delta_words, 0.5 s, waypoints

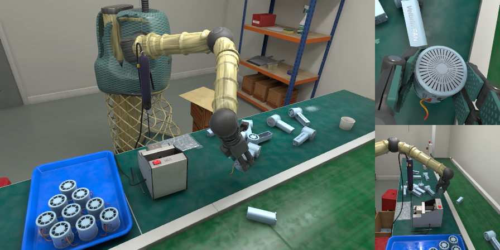R 217 571 702, 43 85 30, 49 6 -87, 52. Camera 672, 1 52 85, 100 -2 0

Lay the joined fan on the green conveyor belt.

R left 39 up 11 away 39 tipnear 5 cw 17 tipleft 13 close 8
